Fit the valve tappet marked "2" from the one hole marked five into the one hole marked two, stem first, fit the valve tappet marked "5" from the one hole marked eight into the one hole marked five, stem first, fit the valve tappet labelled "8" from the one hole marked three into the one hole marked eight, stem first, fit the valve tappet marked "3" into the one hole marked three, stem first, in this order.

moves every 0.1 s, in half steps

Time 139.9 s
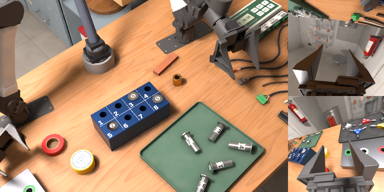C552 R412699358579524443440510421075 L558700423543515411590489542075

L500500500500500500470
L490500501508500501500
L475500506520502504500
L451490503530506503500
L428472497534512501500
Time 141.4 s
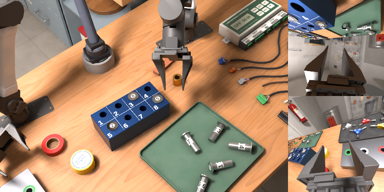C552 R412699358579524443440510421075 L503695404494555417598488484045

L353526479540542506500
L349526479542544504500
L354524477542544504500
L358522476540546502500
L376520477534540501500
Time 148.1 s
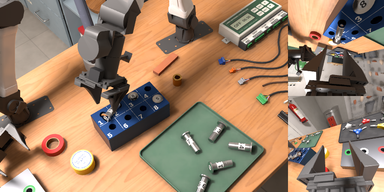C552 R412699358579524443440510421075 L459699395471579446583492445051

R500500500 L489508487
L495504491502498498500
L498500496
L500500498500500500500
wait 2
L499522486496498500497
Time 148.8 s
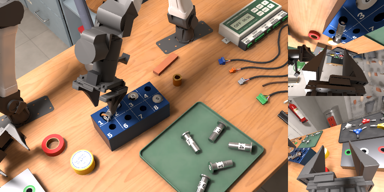C552 R412699358579524443440510421075 L458699393472580446584492446050

L500544476494498499500
L501560474494498499497
L504570482498498496500
L505564488500500496497
L507550491500500496500
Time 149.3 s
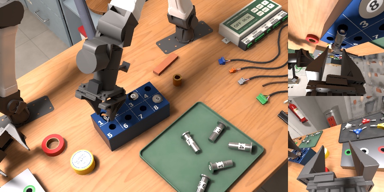C552 R412699358579524443440510421075 L458706392473579445584492446042

L509534493500500496497
L509526493
L509524493500498496497
L509524495
hold
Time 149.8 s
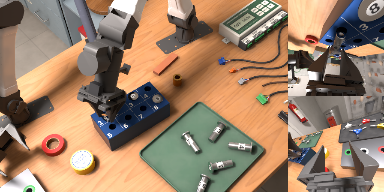C552 R412699358579524443440510421075 L458707391473579445584491446036

L508522497502498496497
hold
L508522497502500496497
hold
L508522497502500496497
hold
L510518501505500494500
L517498516515500489496
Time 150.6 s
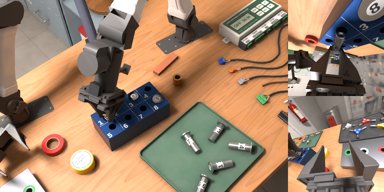C552 R412699358579524443440510421075 L458707391473579445584491446030

L525474535528502485509
L530442543534502481500
L524408539532502483500
L509396515521500490509
L495406493510496499500
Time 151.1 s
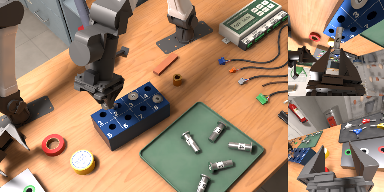C552 R412699358579524443440510421075 L459696394477585453583493445030

L493438491504498500500
L498472500504498498500
L503494508
hold
hold
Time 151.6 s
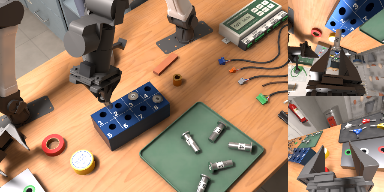C552 R412699358579524443440510421075 L459688393477586454583493445030

hold
L489484485485502511490
L484472476472506519500
L484468476457510530500
L487460485448512535500
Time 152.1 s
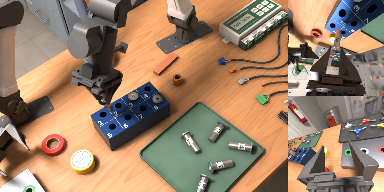C552 R412699358579524443440510421075 L459690393475584452583492444029

L498454500442514540500
L507456511442512540500
L514468522
L517482526468506523500
L512484519
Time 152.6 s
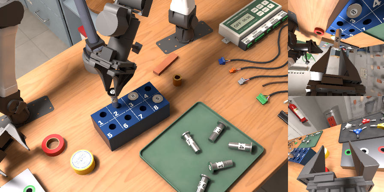C552 R412699358579524443440510421075 L464692402462568438581492442029

L507484511483504510500
L506480505
L502478500
L496478496489502507500
L495480493493500505500
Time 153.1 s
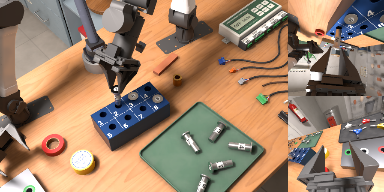C552 R412699358579524443440510421075 L466693405461567437580492441029

L493480491
hold
L493480491
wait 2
L487488485
L482496480493502505500
L480502480495502506500
L482506480498502504500
L487510485500500502500
L493510489500500500500
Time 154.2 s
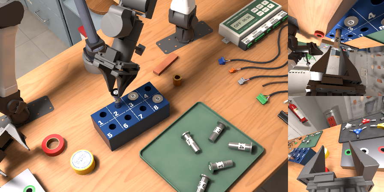C552 R412699358579524443440510421075 L465696404461568438580492441029

L495512491500500500500
L495516493502500498500
L495514493502500498500
hold
L497506494
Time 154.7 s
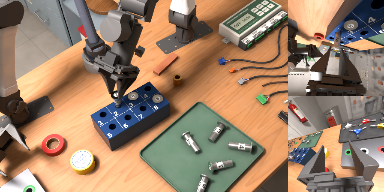C552 R412699358579524443440510421075 L465698404462570440580493441029

hold
L497502494
L491510487494502503500
L488520481489506505500
L488536479489508507500
L490548483
L493548487494508503500
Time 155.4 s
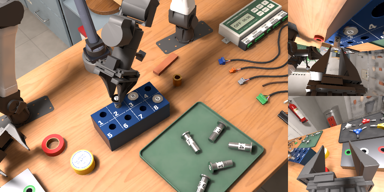C552 R412699358579524443440510421075 L465704404461570440579492439029

L497540492496506502500
L497526494498504502500
L497518494500502500516
L497512494500500500500
hold
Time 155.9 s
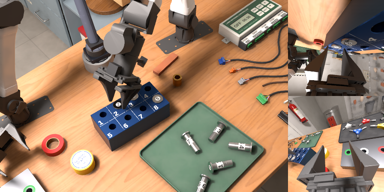C552 R412699358579524443440510421075 L465708404460570441578492438045

hold
L500502496
L516478500502494498500
L538456506504488496500
L576458520511480493500
L611464531513472489500
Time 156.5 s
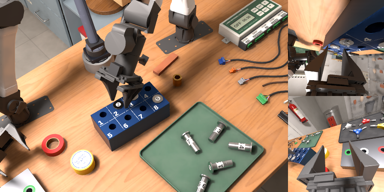C552 R412699358579524443440510421075 L468707405463572442580493440045

L633476536513468489500
L637496536514468485500
L623514537514472485500
L601526534513478487500
L574524528511486491500
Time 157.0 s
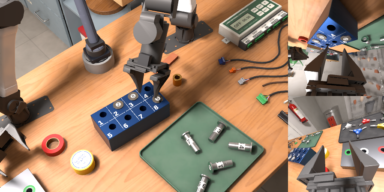C552 R412699358579524443440510421075 L489703408477576439589491456045

L552516519507490493500
L535510514
L521506510502496496500
L510502505500498500500
L500500500500500502500
L496500500
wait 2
L495516493502498504500
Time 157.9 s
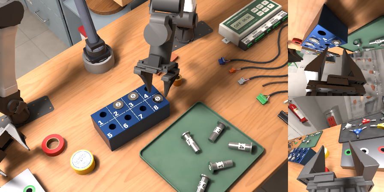C552 R412699358579524443440510421075 L494705409481577439591491460045

L493530489
L491540489504498504500
L494546495508498503500
L496542502510500501500
L498530502508500499500
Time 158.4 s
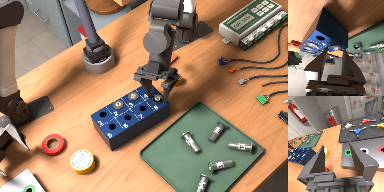C552 R412699358579524443440510421075 L494710408481579441591492460045

L498520500506500499500
L498518500506500499460
L500518500506500499460
L500518500506500499460
hold
L500512504
L501476508504498500500
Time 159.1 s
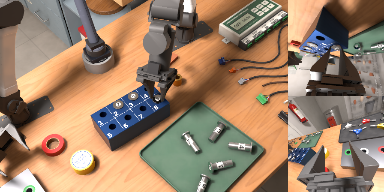C552 R412699358579524443440510421075 L494710408481579441591492460029

L501436512502498502500
L501400514500498504500
L493374507
L464382480494504503500
L429406449492508503500
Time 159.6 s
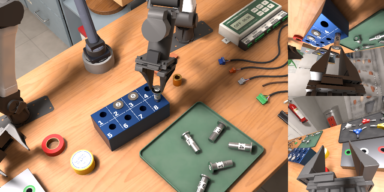C552 R412699358579524443440510421075 L493699408481579441591492460029

L393436421487514505500
L371464405485518507500
L368488410487522507500
L370496415487524507500
L383492424487522507500
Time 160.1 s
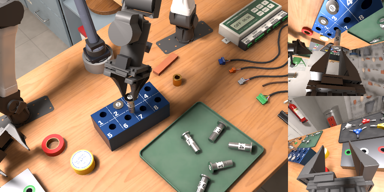C552 R412699358579524443440510421075 L473692395473577442586492449029

L400490432487520507500
L427486448
L450486461
L465486468491508505500
hold
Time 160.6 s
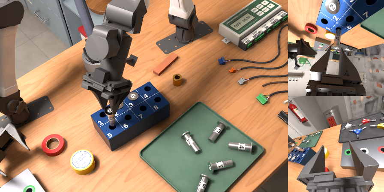C552 R412699358579524443440510421075 L462693388468575443582491443029

L484484482494502503500
L495484489494500503500
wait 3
L493494487
L492504483496500502500
L490510481
L490516483498500500500
L493524487502500498500
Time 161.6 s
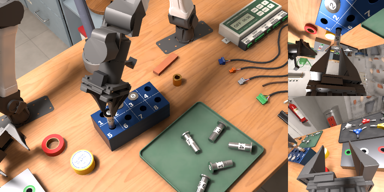C552 R412699358579524443440510421075 L461695387468576443582492443029

L497528494504500496500
L499522494
L499514494502500498500
hold
hold
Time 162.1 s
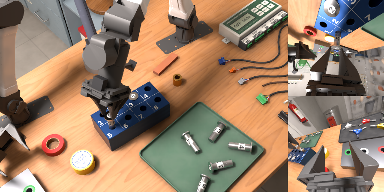C552 R412699358579524443440510421075 L462697387469577445582492443029

L489518489494502503500
L480528484489504505500
L480546482489504507500
L483556484
L489554489492502503500
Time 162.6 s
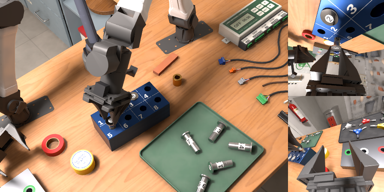C552 R412699358579524443440510421075 L461704387469577444581492443029

L497550494494500499500
L499538494498500498500
L501526494500498498516
L501518494502498498500
L500512496
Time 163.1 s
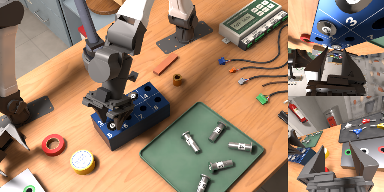C552 R412699358579524443440510421075 L461709387469577444582492443045

hold
L500506498
L503472506498500498500
L510440521496502500500
L521436548494504501500
L535438576491506505500
L550458602489508507500
L560496619
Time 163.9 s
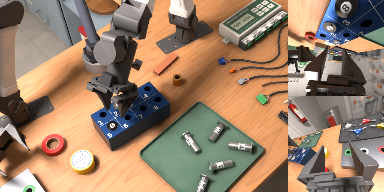C552 R412699358579524443440510421075 L464702392468575442581491443045

L556520606500508500500
L544522583
L529510555
L517500534
L508496519496504504500
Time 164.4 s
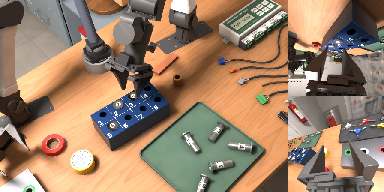C552 R412699358579524443440510421075 L475705411467576444580491441045

L503496510
L504500502498500502500
L504502498500498500500
hold
hold
L502500496500498500500
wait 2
L505518488500494500500
L506534481502492498500
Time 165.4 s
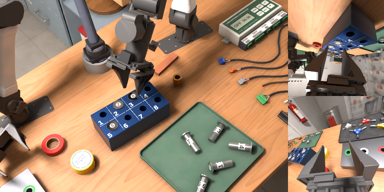C552 R412699358579524443440510421075 L475705412467576444580491441045

L508542479502490498500
L510548485506492497500
L507540495507496495500
L502528500509500495500
hold
L500520502506500497460
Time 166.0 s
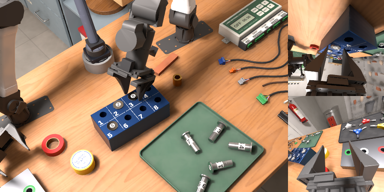C552 R412699358579524443440510421075 L476710411469578445581492442045

L500520502506500497460
L502520502506500497460
L504520500505498494471
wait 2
L510498503
L516456506500494496500
L521414506498492498500
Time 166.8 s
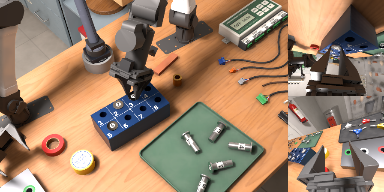C552 R412699358579524443440510421075 L476709411469578446581492442029

L525374507496492500500
L544366504492486501500
L575394497490474503500
L596436490489468505500
L599472480487466505500
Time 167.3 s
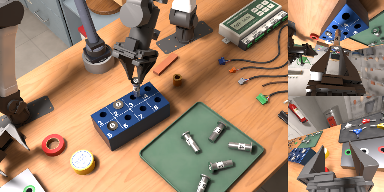C552 R412699358579524443440510421075 L482691410471574440586492449029

L576490480489474507500
L550502487491482507500
L531500489491488507500
L515492487
L507486489489496505500
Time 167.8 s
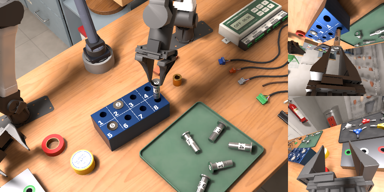C552 R412699358579524443440510421075 L494693409479574437592492461029

L499484488492498503500
L497484488492500501500
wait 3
L498490480494498501500
L501496474494496499500
L501502474
L498506476496498498500
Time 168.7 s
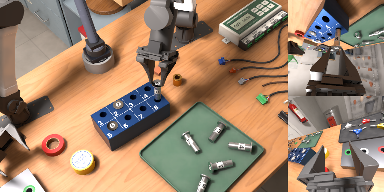C552 R412699358579524443440510421075 L495694409480575437592492461029

L498504480498498500500
L497508488500500500500
L497512490502500498500
L499518494504500498500
L499516494504500496500
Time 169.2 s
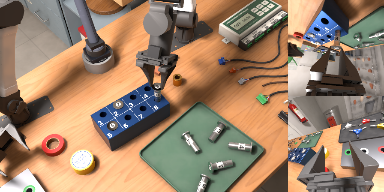C552 R412699358579524443440510421075 L494697408481577439592492461029

hold
hold
hold
L495512485494502497500
L490526479490504497500
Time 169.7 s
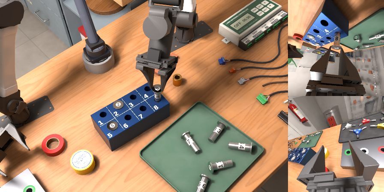C552 R412699358579524443440510421075 L494698408481578440592492461029

L490544477490504495500
L490558479
L494554483494504495500
L497542490496502496500
L497526492500502498500
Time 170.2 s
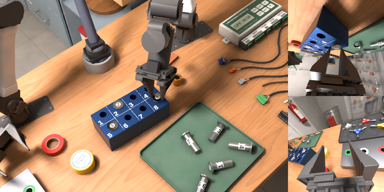C552 R412699358579524443440510421075 L493708407482579441591490459029

L499516494502500498516
hold
hold
L499504494500500500500
L500500496500502500506
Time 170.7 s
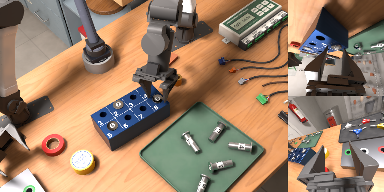C552 R412699358579524443440510421075 L493710407482580442591490459051

L506474499498508500500
L514450499498516502500
L535448487498532502500
L561454470496542504500
L589472459492548501500
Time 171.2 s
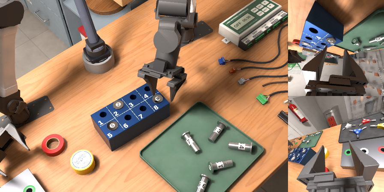C552 R412699358579524443440510421075 L500704404477578442587491452051

L607494458492550501500
L614518461494550499500
L616532463496546500500
L612538465494542499500
L606538466494536501500
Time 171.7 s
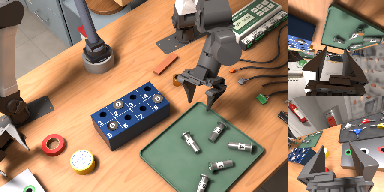C552 R412699358579524443440510421075 L523707398469578445579489440051

L592534469496528502500
L573530475498520504500
L550520481
L531514487500510504500
L519508490
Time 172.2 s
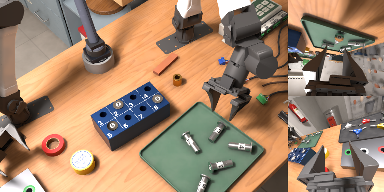C552 R412699358579524443440510421075 L538714394464577447574489434051

L511504491502504502500
L505500494500502502500
hold
L500498498498500500500
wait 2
L497524492498498500497
L495548485498494498500
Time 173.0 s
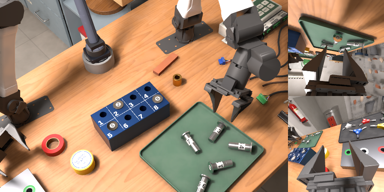C552 R412699358579524443440510421075 L539714393464577448573489433051

L493564487498494500497
L493572493502494500500
L494564499504496500497
L496546500504498500500
L498532500502498498497
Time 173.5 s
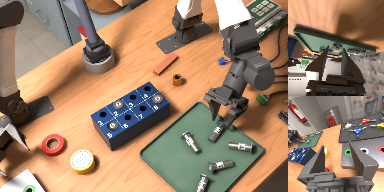C552 R412699358579524443440510421075 L538723393464577447575490434042

L498524502504498498500
L498522504504498500497
hold
hold
L497518506504498500497
